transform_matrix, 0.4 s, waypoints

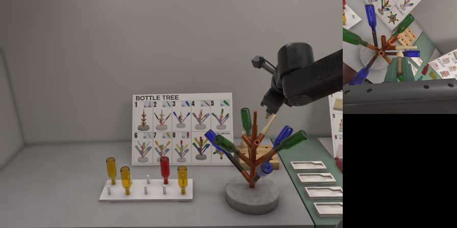R 395 -152 359, 46 -49 -74, -11 -86 50, 9. Base. Camera -10 685 712, 64 -67 -37, -73 -68 -5
matrix: 0.882 -0.106 0.460 0.395 0.153 -0.858 -0.491 -0.152 0.447 0.503 -0.740 0.359; gripper: 0.009
base: 0.000 0.000 0.000

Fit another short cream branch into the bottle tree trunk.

matrix: 0.884 -0.105 0.455 0.392 0.148 -0.862 -0.485 -0.107 0.443 0.496 -0.747 0.311; gripper: 0.001
